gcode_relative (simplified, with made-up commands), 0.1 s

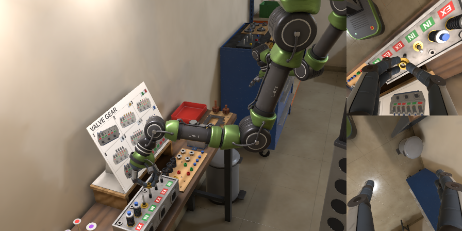R 559 -413 959, 27 -10 -96, 96 -1 27, 126, tips 0 -75 146, 12 74 147, -12 74 147. L 426 564 999, -2 -7 -100, 37 92 -7, 10, tips 0 12 144, 12 -16 147, -12 -15 147. Base. Camera -413 1164 1867, 64 -58 -50, -70 -71 -8

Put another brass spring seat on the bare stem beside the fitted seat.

T2 G91 G1 X0.1 Y0.1 Z-10.4 A0.0 B0.0 C0.0 S0.0
